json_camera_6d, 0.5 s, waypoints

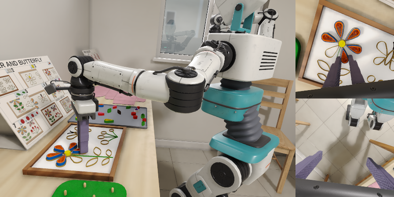R 376 -206 1159, -9 96 28, -75 12 -65, 128. L -210 156 609, -9 96 28, -49 -29 82, 22. Base. Camera 370, 9 -96 -28
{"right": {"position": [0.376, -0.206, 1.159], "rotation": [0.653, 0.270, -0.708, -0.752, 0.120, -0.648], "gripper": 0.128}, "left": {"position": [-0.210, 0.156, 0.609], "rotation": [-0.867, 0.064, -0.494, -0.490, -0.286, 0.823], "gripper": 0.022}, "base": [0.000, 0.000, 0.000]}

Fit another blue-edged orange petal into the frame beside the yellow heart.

{"right": {"position": [0.376, -0.206, 1.159], "rotation": [0.653, 0.270, -0.708, -0.752, 0.120, -0.648], "gripper": 0.128}, "left": {"position": [-0.210, 0.158, 0.610], "rotation": [-0.867, 0.064, -0.494, -0.490, -0.287, 0.823], "gripper": 0.030}, "base": [0.000, 0.000, 0.000]}
